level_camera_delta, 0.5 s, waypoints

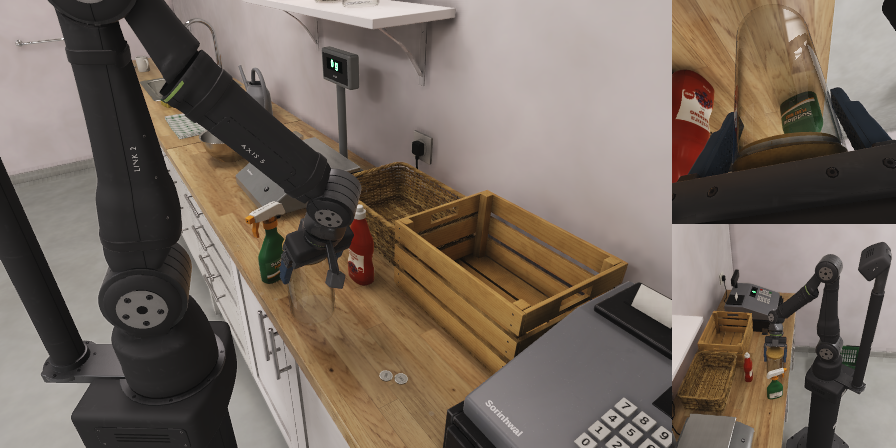R -76 521 716, -26 87 43, -85 1 -52, 91. Camera 630, -2 51 86, 100 5 0

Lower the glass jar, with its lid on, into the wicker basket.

R500500500500500501488
